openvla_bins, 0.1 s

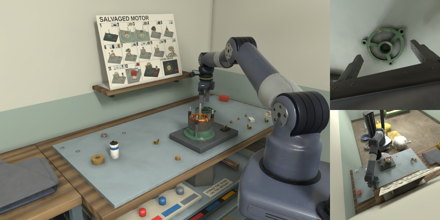R 204 -37 1411, 0 94 35, 38 -33 87, 110. Base. Camera 514, 0 -94 -35

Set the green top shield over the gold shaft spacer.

128 133 130 128 128 128 255 128 128 128
